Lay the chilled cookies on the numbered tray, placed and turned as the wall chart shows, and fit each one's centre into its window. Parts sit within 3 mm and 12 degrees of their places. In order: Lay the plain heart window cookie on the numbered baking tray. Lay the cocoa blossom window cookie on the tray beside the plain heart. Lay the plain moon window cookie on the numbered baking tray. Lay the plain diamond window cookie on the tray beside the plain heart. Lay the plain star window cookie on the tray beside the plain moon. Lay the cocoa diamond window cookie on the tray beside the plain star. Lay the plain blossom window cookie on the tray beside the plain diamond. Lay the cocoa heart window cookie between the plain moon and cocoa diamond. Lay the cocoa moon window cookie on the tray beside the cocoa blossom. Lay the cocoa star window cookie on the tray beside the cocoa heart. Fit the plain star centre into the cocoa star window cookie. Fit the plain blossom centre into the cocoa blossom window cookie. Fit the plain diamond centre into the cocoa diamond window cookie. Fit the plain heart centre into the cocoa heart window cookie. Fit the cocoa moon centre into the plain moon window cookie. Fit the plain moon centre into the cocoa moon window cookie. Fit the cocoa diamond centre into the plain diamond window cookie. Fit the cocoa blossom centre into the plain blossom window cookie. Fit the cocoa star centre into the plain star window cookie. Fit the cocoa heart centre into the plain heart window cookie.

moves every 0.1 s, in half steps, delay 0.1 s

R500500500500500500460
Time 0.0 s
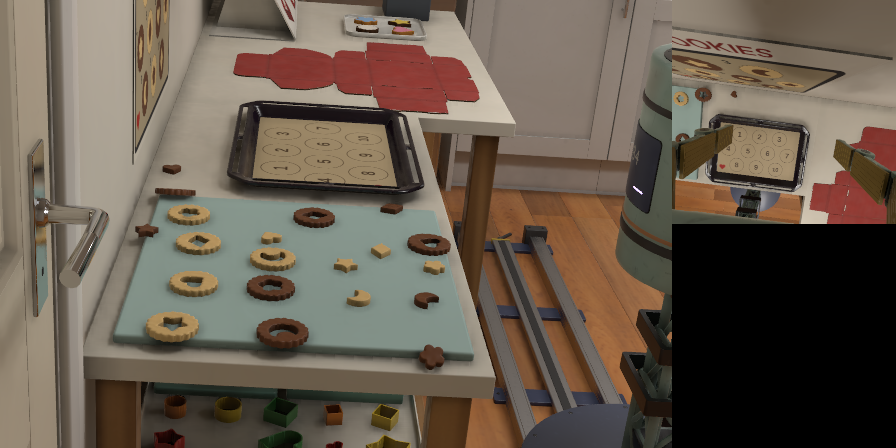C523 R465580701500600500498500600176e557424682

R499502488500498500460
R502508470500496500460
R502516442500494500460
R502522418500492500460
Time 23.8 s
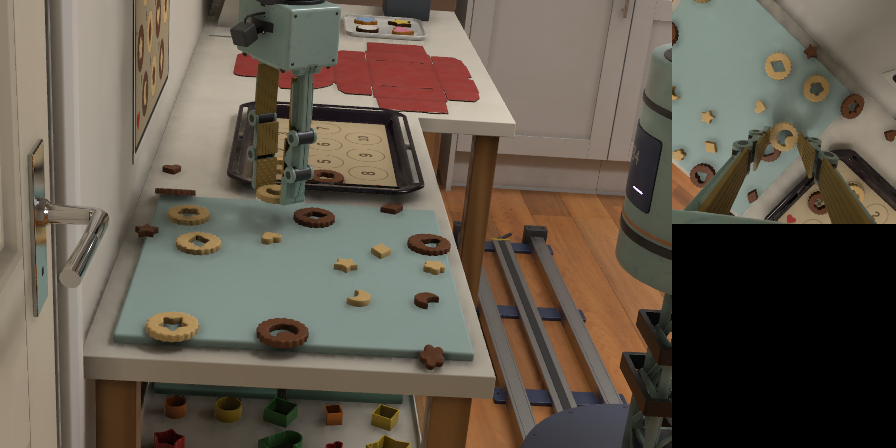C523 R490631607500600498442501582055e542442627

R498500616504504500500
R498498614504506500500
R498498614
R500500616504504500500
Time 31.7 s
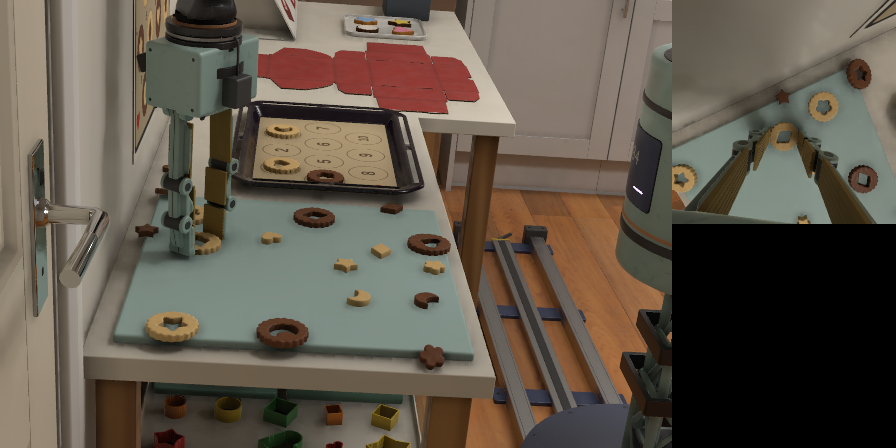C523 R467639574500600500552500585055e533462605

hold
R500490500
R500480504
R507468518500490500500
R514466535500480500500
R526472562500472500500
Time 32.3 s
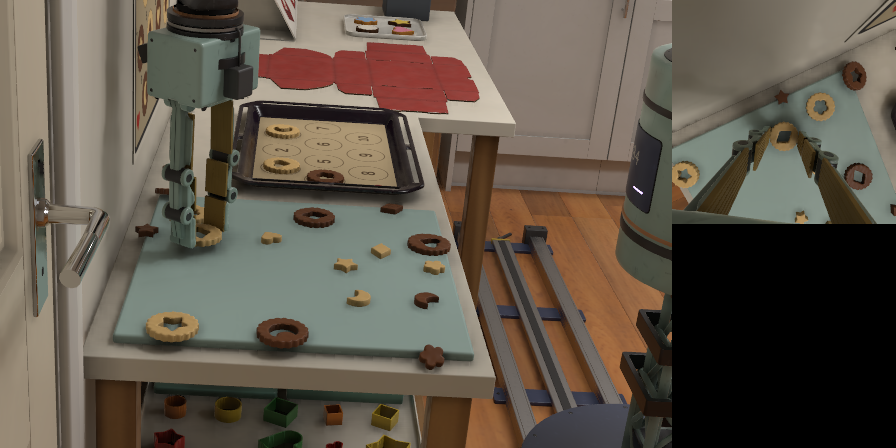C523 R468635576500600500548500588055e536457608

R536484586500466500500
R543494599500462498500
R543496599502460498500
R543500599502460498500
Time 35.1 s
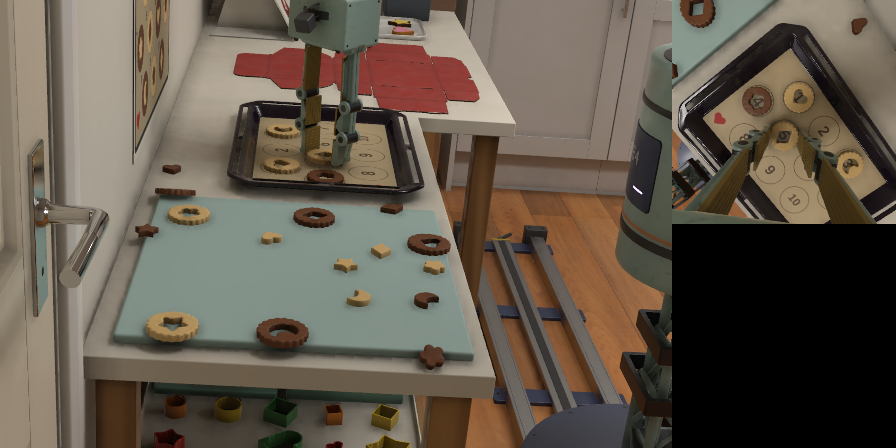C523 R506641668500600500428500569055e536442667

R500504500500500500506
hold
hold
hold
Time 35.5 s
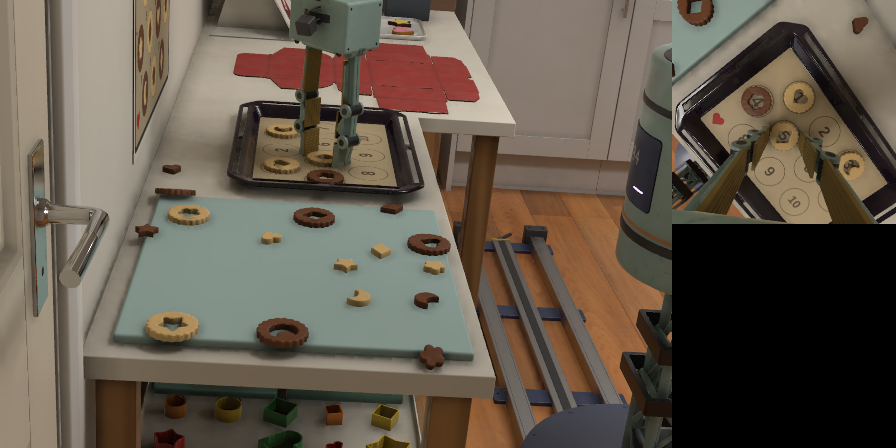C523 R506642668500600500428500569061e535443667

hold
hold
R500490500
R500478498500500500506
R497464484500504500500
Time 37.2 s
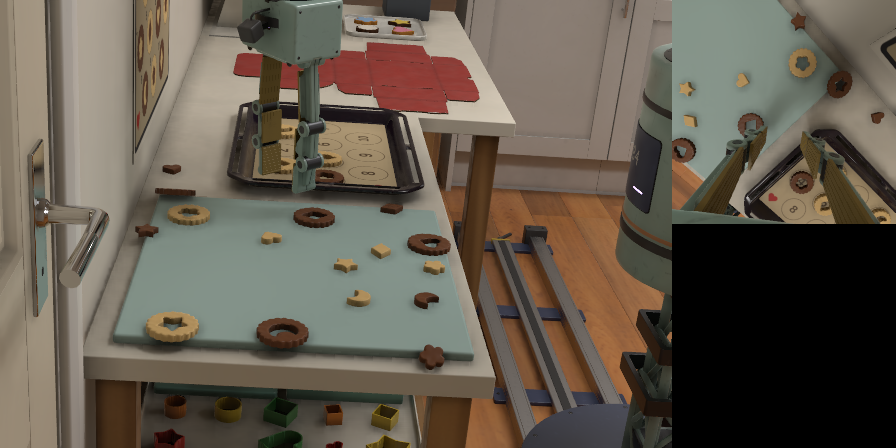C523 R491632610502600502439499579067e541443625

R470500390496510500500
R470500390496510502500
R468500390496510502500
R471502392496510502500
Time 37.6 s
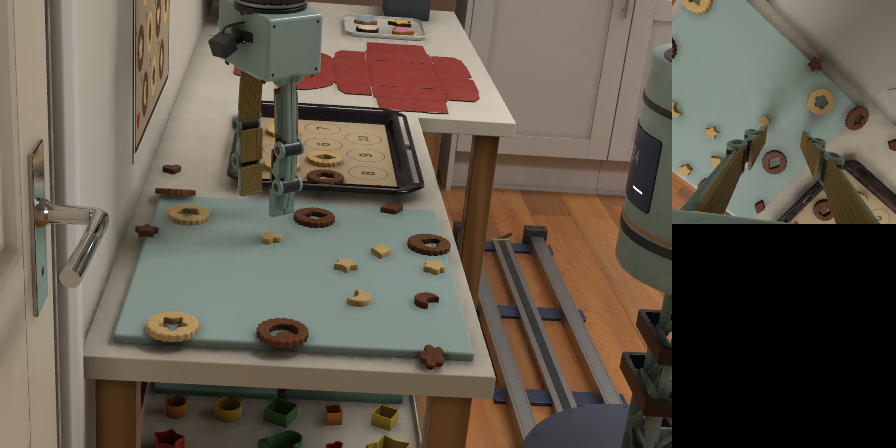C523 R485632588502600502445499583067e542448611

R469502392496512502500
R470500390496512504500
R470502390496512504500
R469502392496514504500
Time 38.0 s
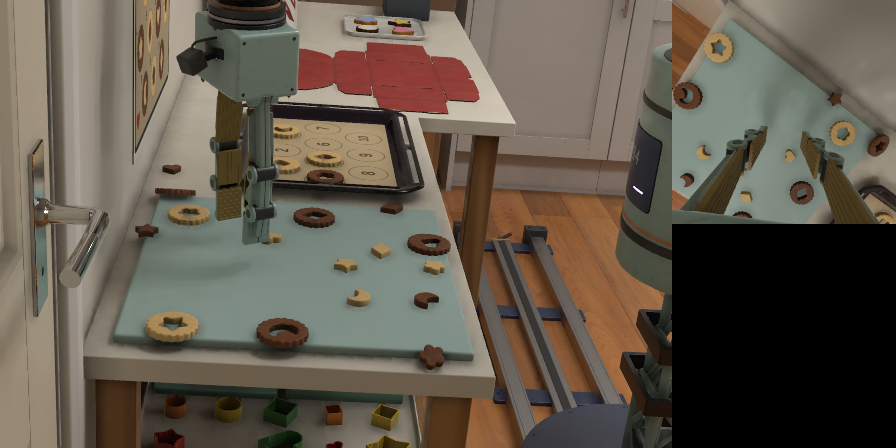C523 R479632565501600502452499588067e542455599

R469502392496514504500
R469502392494514506500
R470502390494514506500
R471500392494514506500
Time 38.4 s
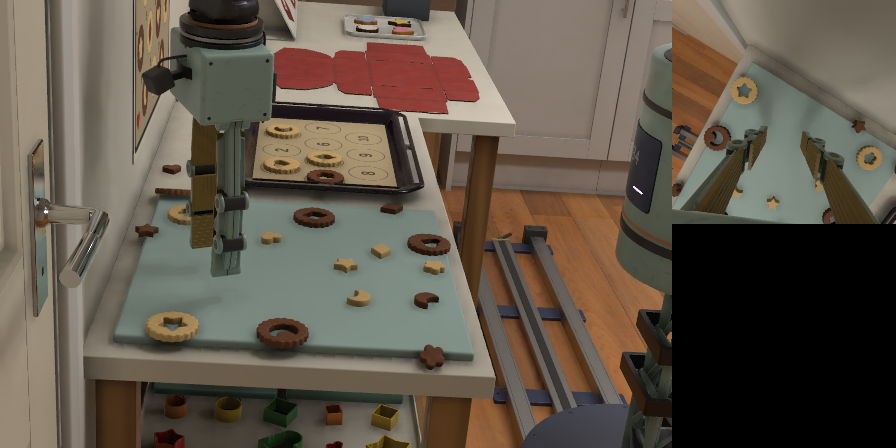C523 R473632542499600502462498592067e542464587

R471502394494514504500
R474506406494514504500
R477512423494512504500
R484518449494510504500
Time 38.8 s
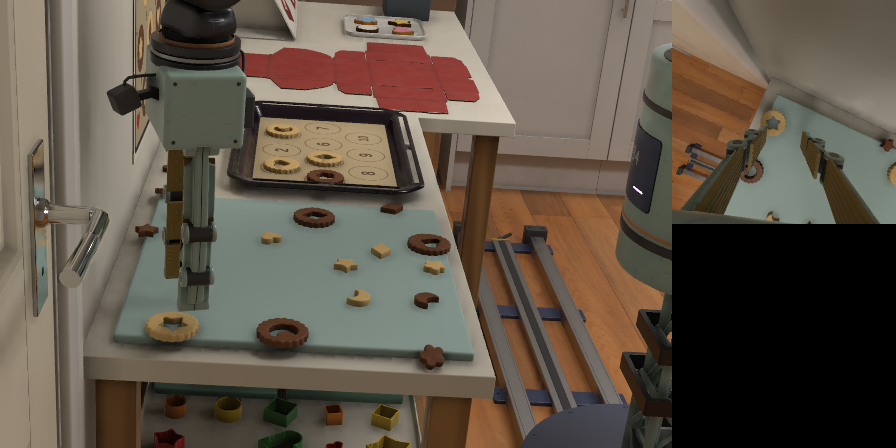C523 R467633522498600501471499596067e542474577

R490520473496506502500
R495514490
hold
hold
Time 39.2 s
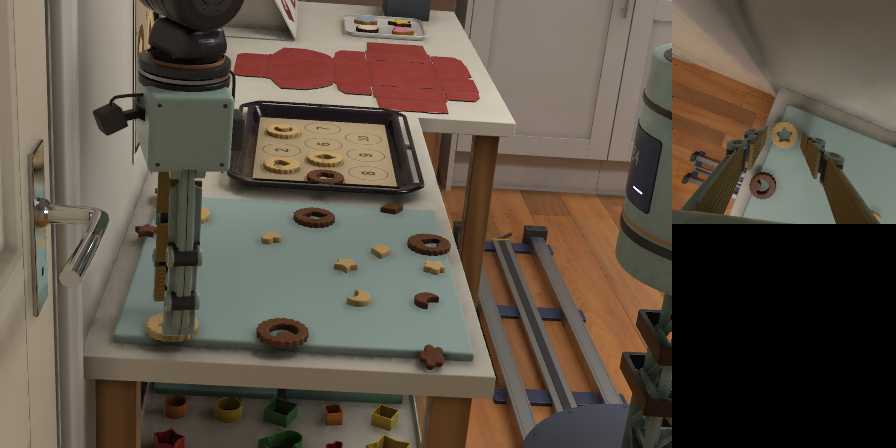C523 R466636518497600500474499596067e542477574

R498500502
hold
hold
R500508500
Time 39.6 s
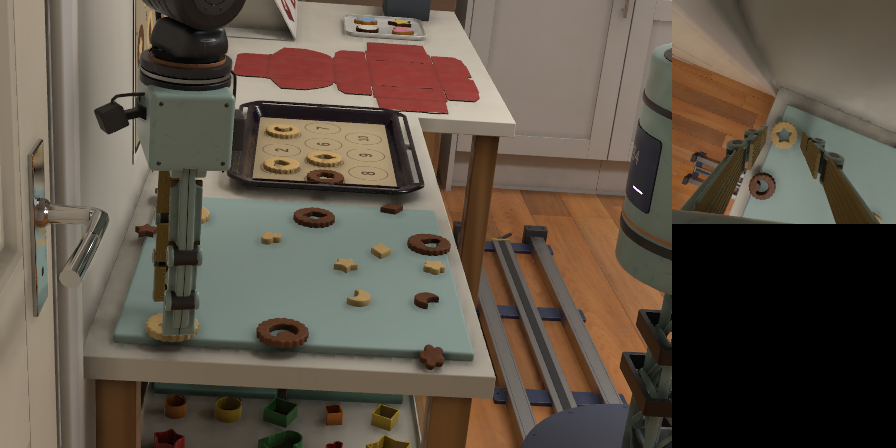C523 R466636519497600499474500596067e541477575

R500514500
R500518500
R500512500
R500506500
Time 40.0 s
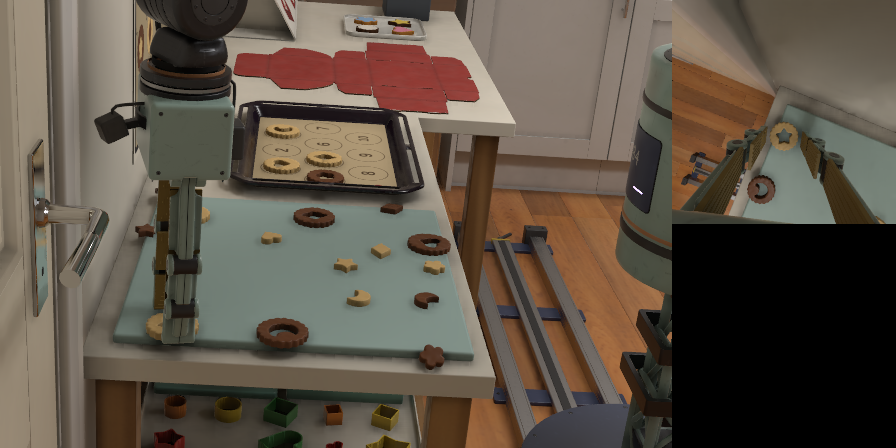C523 R466639518497600499474500596067e541479574

hold
R500500500500500500486
R500500500
hold
hold
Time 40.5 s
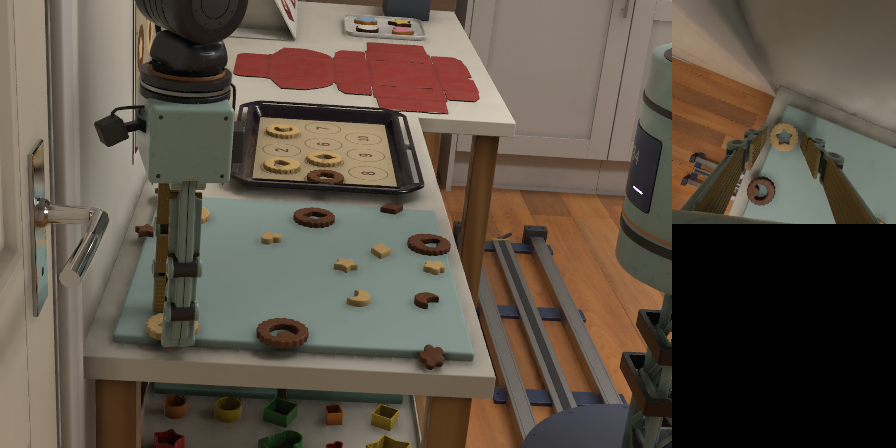C523 R466639518497600499474500596060e541479574

hold
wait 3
R500490500
R502480504
R505468520500494500500
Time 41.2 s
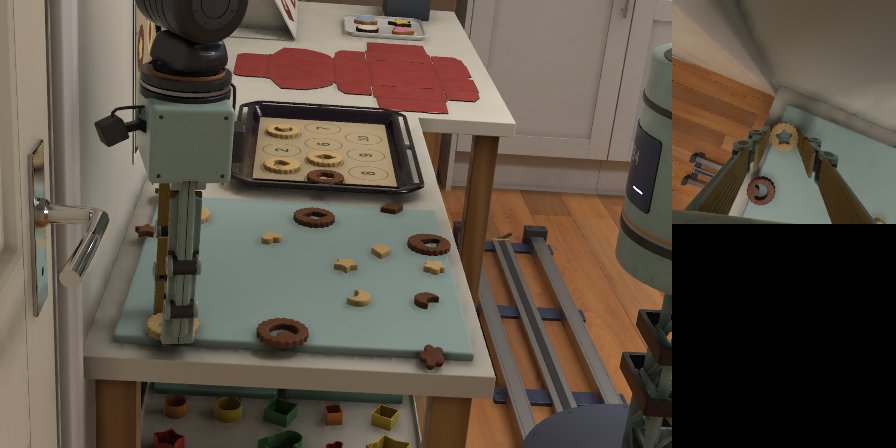C523 R466638519497600499474500596055e541477575

R509464541500488500500
R515470573500484498500
R521482599500482496500
R524494613502480494500
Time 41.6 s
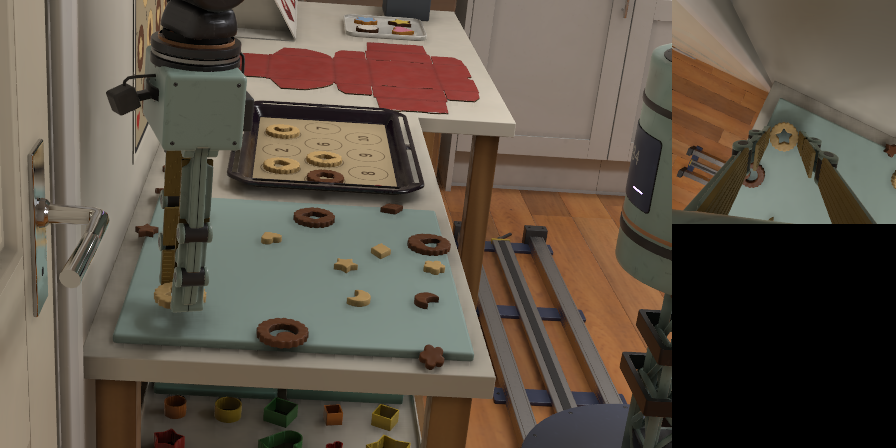C523 R469632529497600499465500594055e543466583

R526498615503480492500
R524498613503482492500
R524500615503482492500
R524500615504482494500
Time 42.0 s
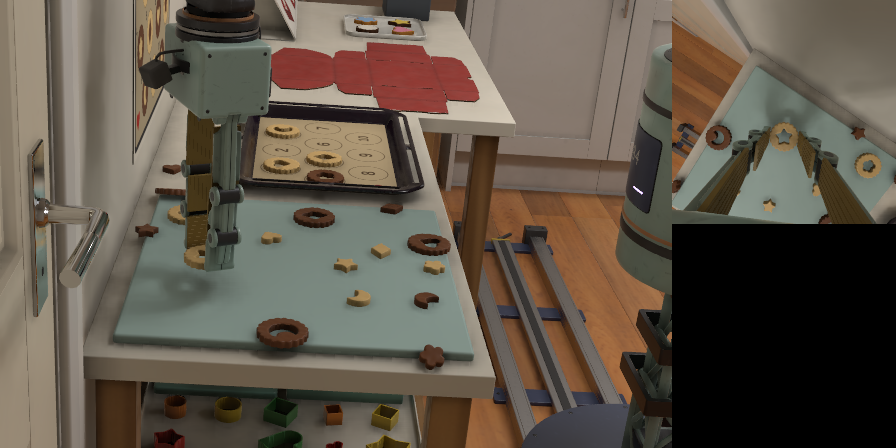C523 R473631553500600498452502588055e541458596

R526500615504482494500
R524500615502484494500
R524500615502484494500
R524500615502484494500
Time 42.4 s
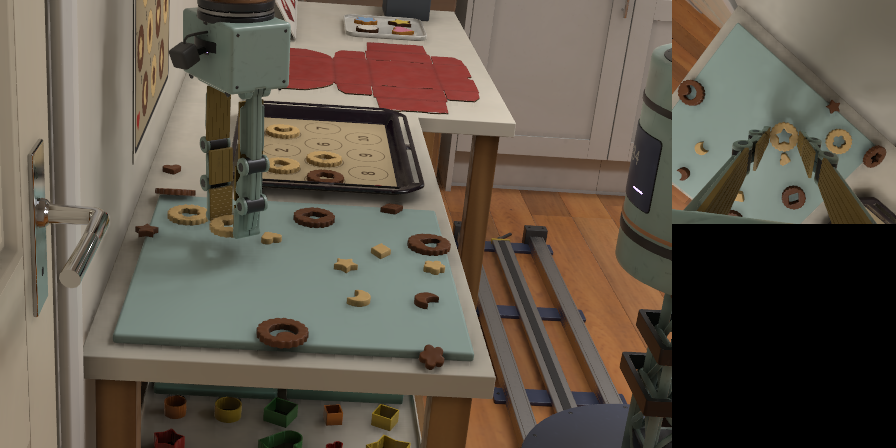C523 R478631577503600498442503581055e540451610

R526500613502486494500
R524500615502486496500
R524500615502486496500
R524500615502486496500
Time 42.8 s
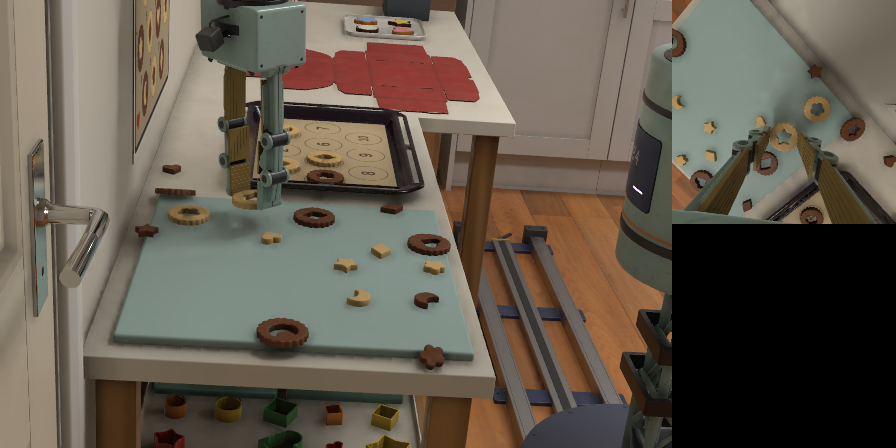C523 R483631601505600497433505574055e538446625

R524502613502488498500
R522500613500488498500
R524498615500488498500
R522500615502488500500
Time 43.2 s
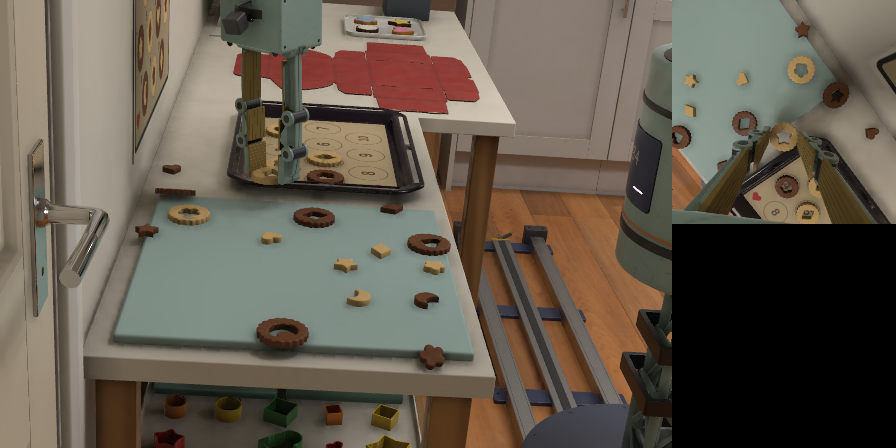C523 R488631625506600496426507567055e538442641

R524500613502490500500
R524500613500490500500
R522502615500490502500
R524500615502490502500
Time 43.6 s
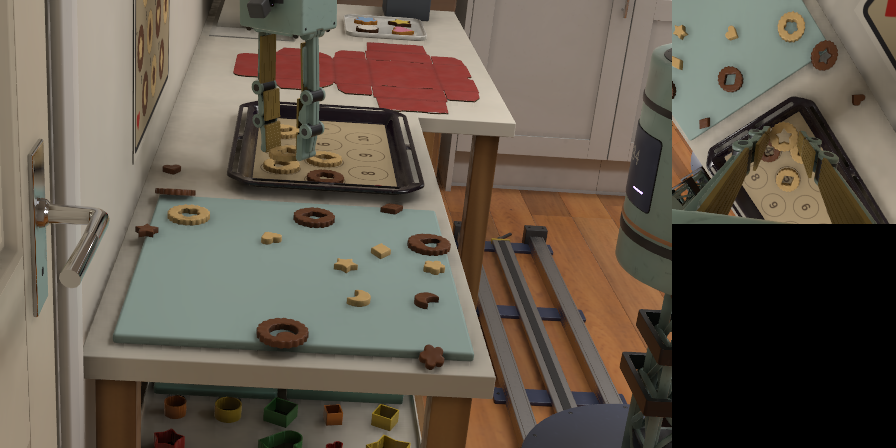C523 R493631648505600495421508561055e538440658

R524500615502490504500
R524502615502492504500
R524500615502492504500
R524500613504492504500
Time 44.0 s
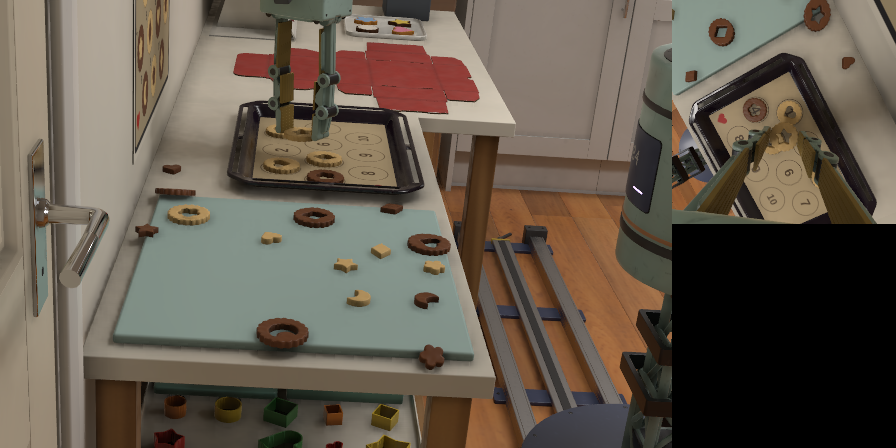C523 R498631675502600494417505555055e541438676

R522500615504492504500
R524502615506492506500
R524506611506490506500
R521514597506492504500
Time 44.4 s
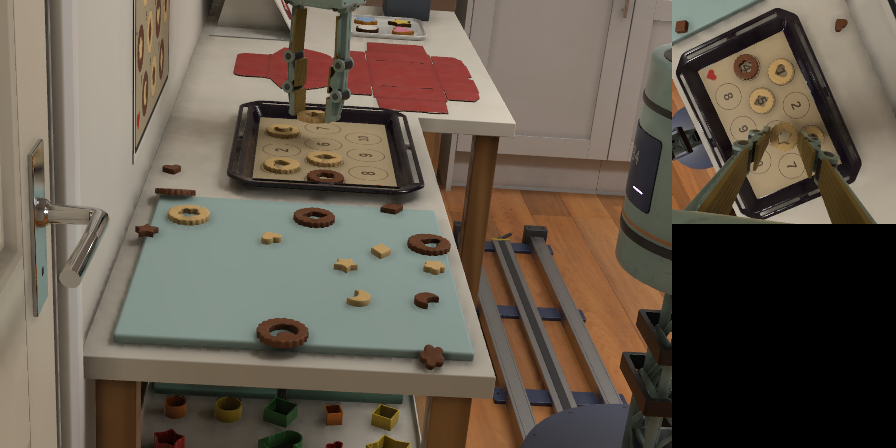C523 R503632696499600495413502550055e545437692

R513524579506492502500
R507532550506492500500
R503532522504492498500
R500524504
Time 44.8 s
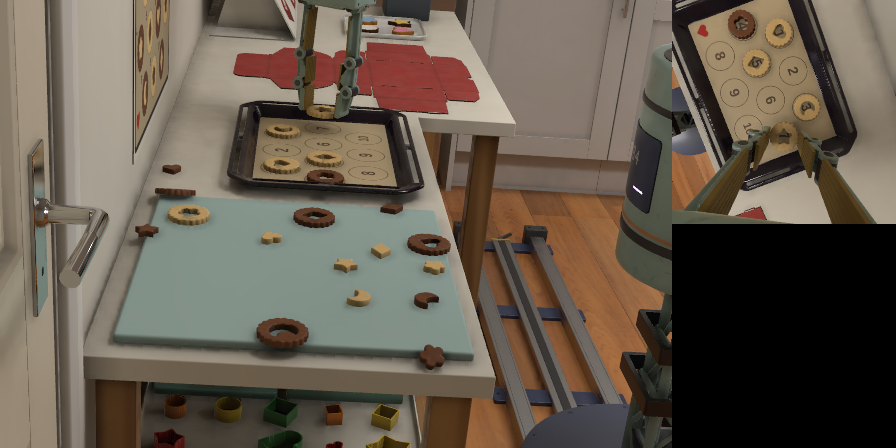C523 R505636710498600496410500544055e543441702

hold
hold
hold
R500508502
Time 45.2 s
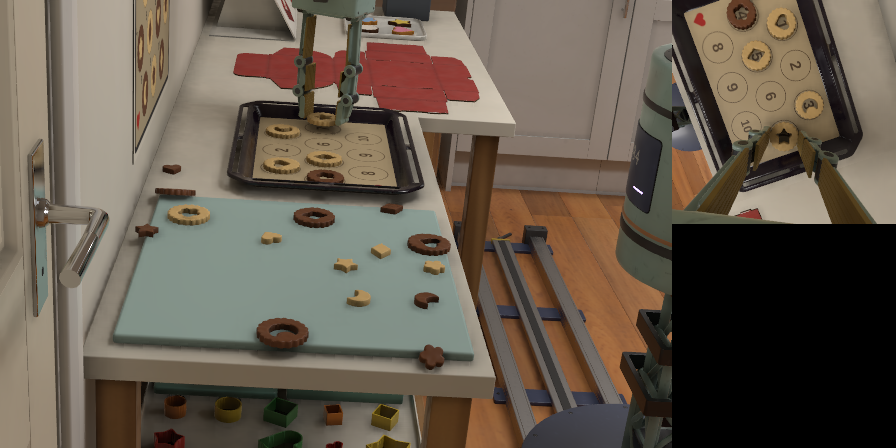C523 R505639710498600497410500543055e542442701

R500514502502498500500
R500516502
R500512500
R500506500
